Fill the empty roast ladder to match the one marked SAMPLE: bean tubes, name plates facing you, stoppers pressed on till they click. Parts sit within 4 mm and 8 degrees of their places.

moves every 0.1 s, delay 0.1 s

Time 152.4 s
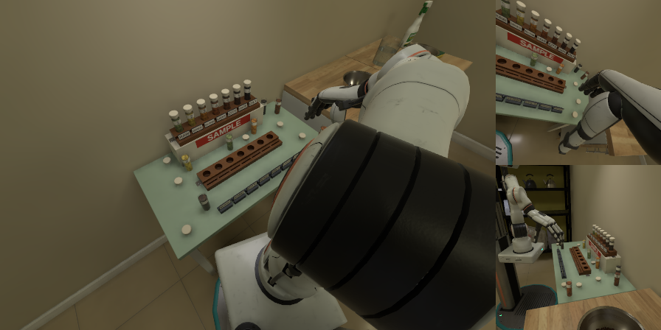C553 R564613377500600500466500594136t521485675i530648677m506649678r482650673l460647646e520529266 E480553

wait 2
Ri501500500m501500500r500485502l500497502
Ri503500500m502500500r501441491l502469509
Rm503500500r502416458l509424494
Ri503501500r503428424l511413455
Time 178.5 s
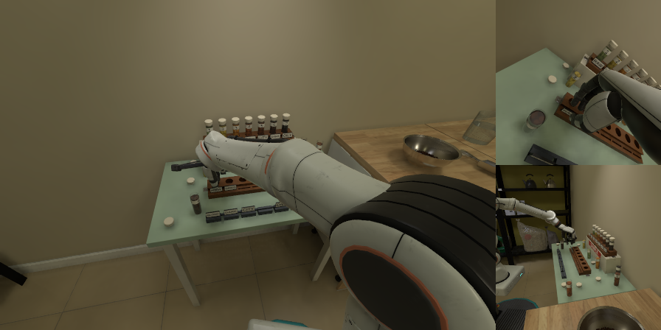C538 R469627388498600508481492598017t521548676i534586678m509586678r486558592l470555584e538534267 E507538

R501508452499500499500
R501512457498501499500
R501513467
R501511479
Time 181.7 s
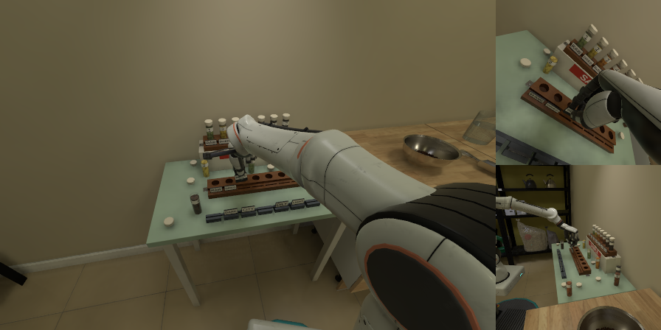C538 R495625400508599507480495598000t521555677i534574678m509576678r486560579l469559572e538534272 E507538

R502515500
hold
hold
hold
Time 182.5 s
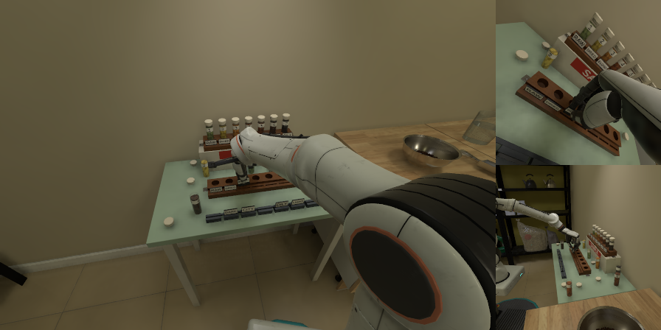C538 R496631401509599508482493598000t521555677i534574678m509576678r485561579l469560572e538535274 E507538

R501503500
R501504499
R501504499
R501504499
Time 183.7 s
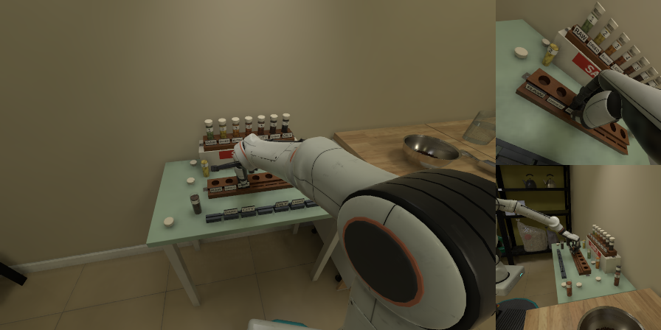C538 R497637402503600507483494598000t521555677i534574678m509576678r485561579l469560572e538535276 E507538

R504503500500500505500
R503503499
R500499499500500499500
R499499499500500497500t504520493
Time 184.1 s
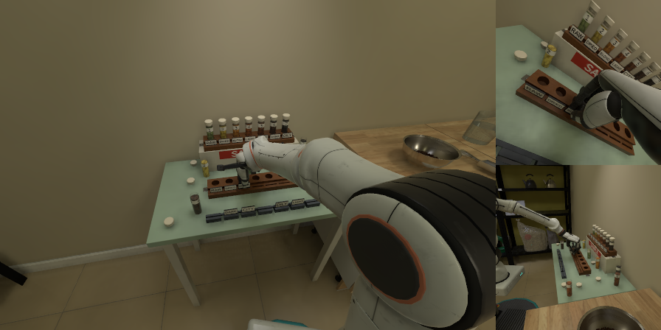C538 R497638402498600507483493598000t521555677i534574678m509575678r485561579l469560572e538535276 E507538

R500499500
hold
hold
hold
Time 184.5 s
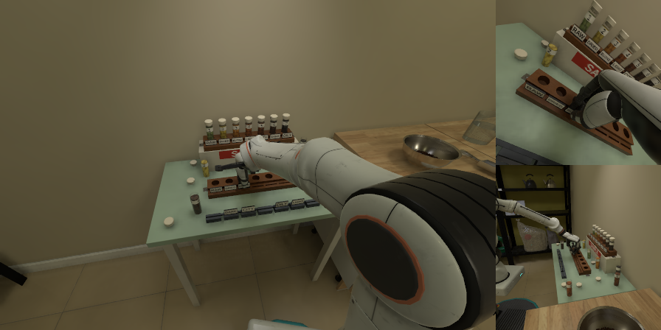C538 R497638402500600507483493598000t522555677i534574678m509575678r485561579l469560572e538535276 E507538

Rt502515495i498492497m499493497
R501499499500501499500t501505499i499497499m500498499
Rt500499500i500501500m500501500
R500499499500500500500t500499500i500501500m500501500
Rt500499500i500502500m500502500
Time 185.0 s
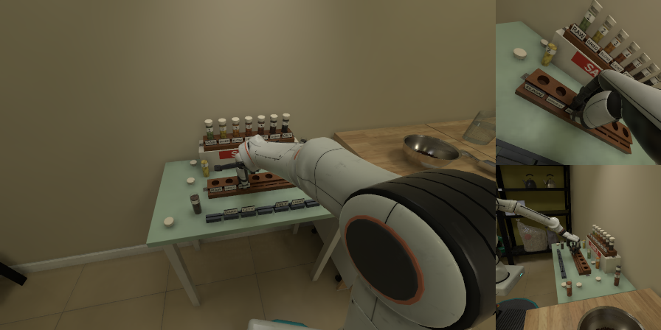C538 R497638402501600506484494598002t521553677i534575678m509577678r485561579l469560572e538535276 E507538

Rt500498500i500503500m500502500
Rt500495500i500508500m500506500r500499502l500499502
Rt500493500i500510500m500507500l500500504
Rt500496500i500508500r500497509l501498505
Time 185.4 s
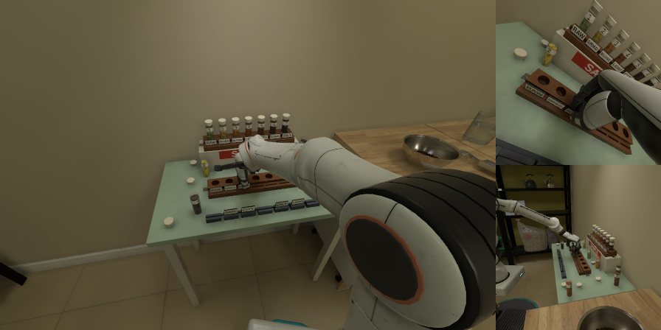C538 R497637402501600506484494598012t521548677i534582678m509582678r486560581l468559574e538535276 E507538

Rt500499500i500503500r500498506l502497508
Rr501496506l501498505
Rr500498505l500500504
R501497499l500500502
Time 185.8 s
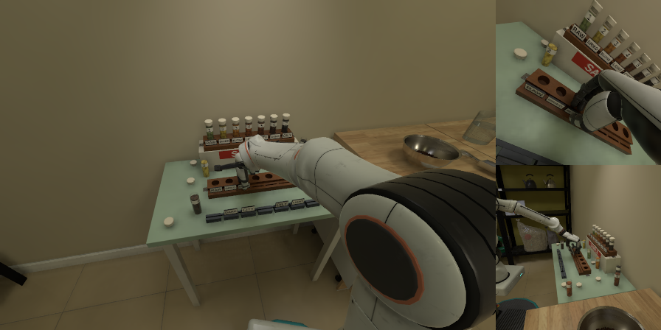C538 R497638402501600506484494598017t521547677i534585678m509585678r486556589l469557581e538535276 E507538

R501488499500500501500r500500503l500500502
R501478498500500502500r500501502
R498474488500500502500r500501502l501499501
R494477475r500501502l501499501
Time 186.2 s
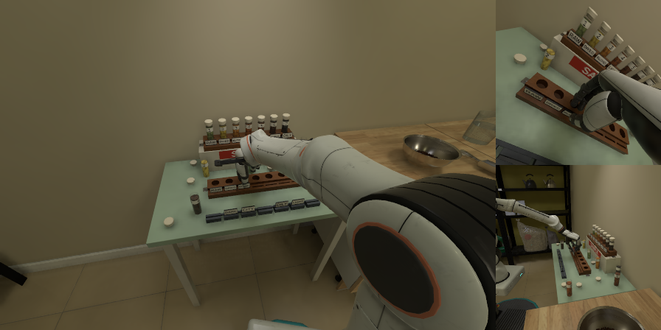C538 R496630399499600507484493598016t521547677i534585678m509585678r486556593l469557583e540534271 E507538

R490489460500499500500
R486501451l501499501
R483509449500499499500
R482512452
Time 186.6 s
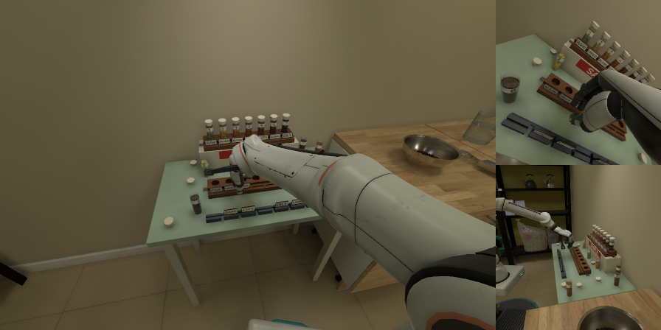C538 R491629381499600508483492598016t521547677i534585678m509585678r486557594l470555585e545533256 E507538

R485512461
R489509472498499500500
R494505485
hold
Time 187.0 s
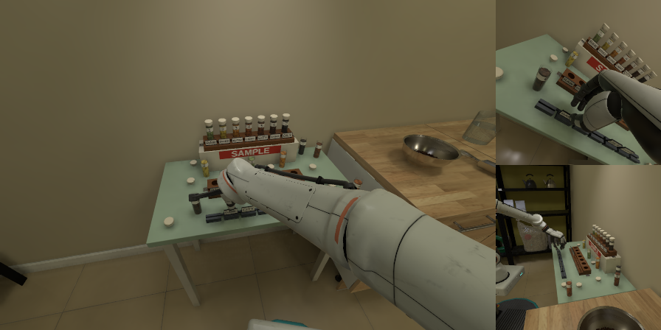C538 R486633368499600508482492598016t521547677i534585678m509585678r486557594l470555585e549533251 E507538

hold
hold
hold
hold
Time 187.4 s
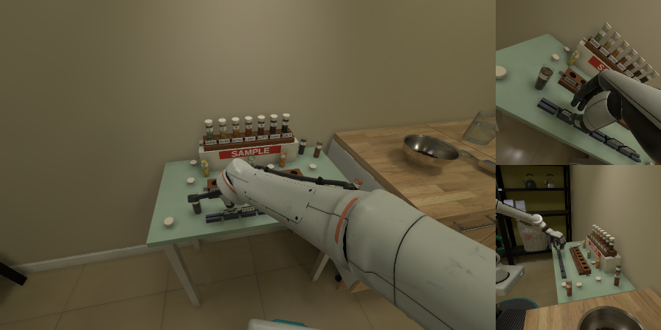C538 R485633368499600507482493598016t521547677i534585678m509585678r486557594l470555585e549533251 E507538

R500500499
hold
R500500500
hold
hold
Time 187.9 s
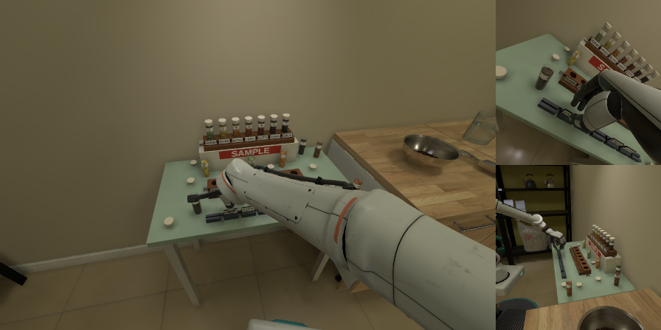C538 R485633368499600507482493598016t521547677i534585678m509585678r486557594l470555585e548533251 E507538

R501508499t500504500i499496500m499497500
R501515499500499500500t500507500i499494500m499494500
R501514500i500494500
R501507500t500506500i500494500m500494500
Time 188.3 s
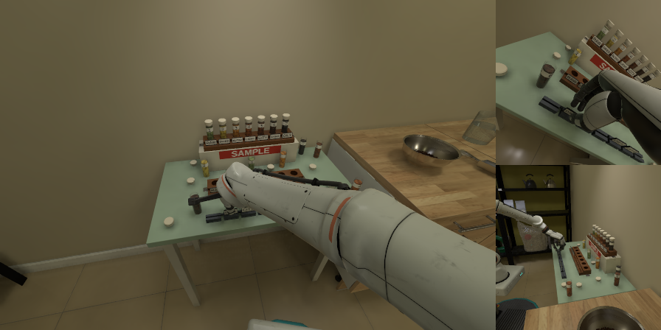C538 R485637368499600506481494598008t521552677i533581679m509581678r486557594l470555585e547533253 E507538

Rt500506500i500494500m500495500
Rt500506500i500494500m500494500
Rt501508497i499496498m500497498r500500499l500500499
Rt502515494i498493497m500495496r500500496l500500496
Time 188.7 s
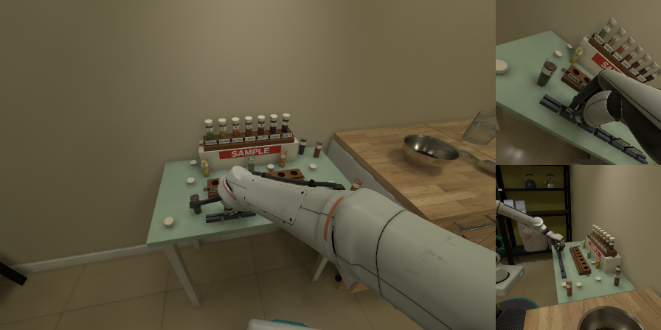C538 R485638368499600507481493598000t521555678i534576679m509576679r486557594l470555585e547533253 E507538

Rt502522490i497491495m499492494l501500496
R501498500t502520492r500500496l501501496
R501488500t502521493i498489496m499491496r500500496l501501496
R501477501r500500496
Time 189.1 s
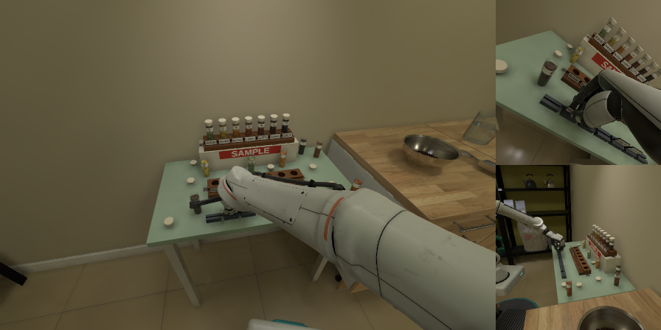C538 R485638368499600507481493598000t521557676i533576678m508577677r486557590l470556581e547533253 E507538

R501469509r500501496l500501497
R504469519m500490496r500501496l500501497
R513477530
R523486537r499501496l500501497
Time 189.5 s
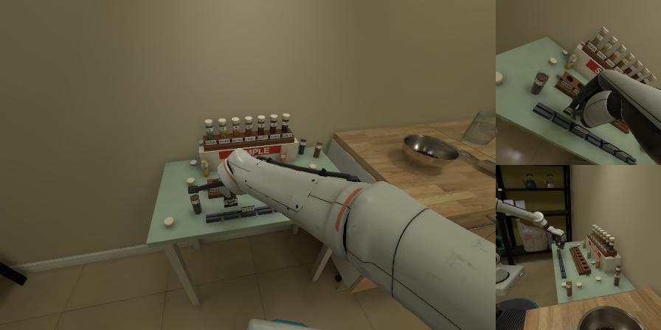C538 R487625374499600507481493598000t521557677i534576678m509577678r487557584l470557576e547533254 E507538

R533492537
R540494533501501499500
R545494527502501497500r500502498l500501498
R547494523502500496500
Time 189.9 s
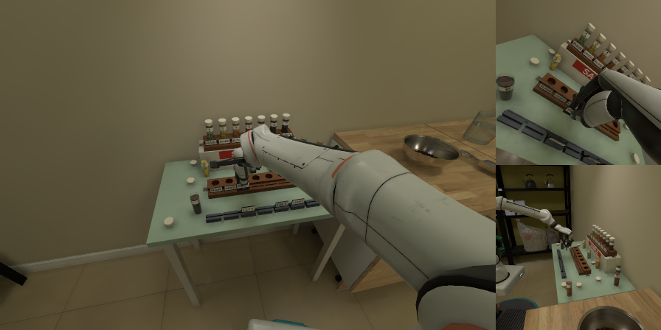C538 R501622389500600506481494598000t521557677i534576678m509577678r486558581l469558573e544533260 E507538

R548494520502500496500
R549495519502500496500r499502499
R549498519502501496500
R548502521502501496500
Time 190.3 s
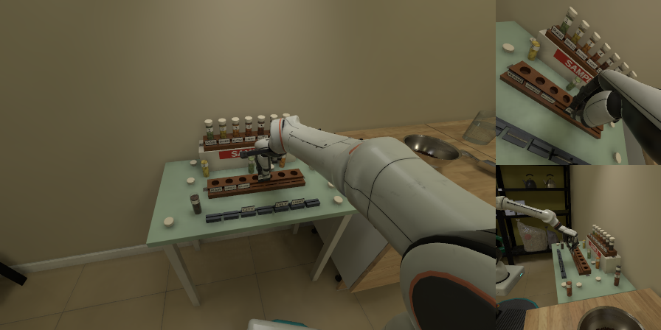C538 R522620399506600508480494598000t521557677i534576678m509577678r486560579l469559572e544533264 E507538

R542511522501500497500
R534519521
R520523514
R508521506
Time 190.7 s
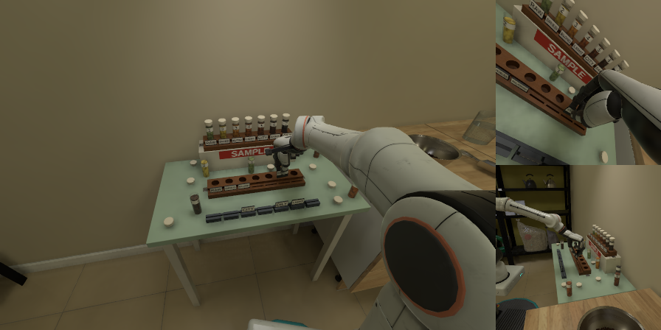C538 R539626408508599508480494598000t521557677i534576678m509577678r485561579l469559572e545534274 E507538

R502512501
hold
R500499499
hold
